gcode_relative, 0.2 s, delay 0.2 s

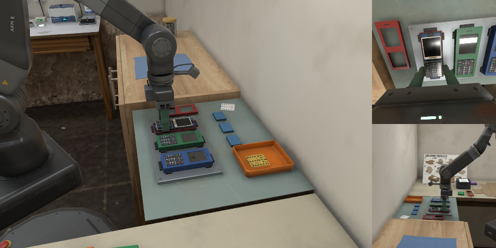R 386 -254 34, 0 0 -100, -54 -84 0, 48. Camera -47 -774 469, 59 59 -55, 70 -71 -1

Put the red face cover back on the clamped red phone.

G91 G1 X11.9 Y5.9 Z9.9 A0.1 B0.1 C0.0 S48.4
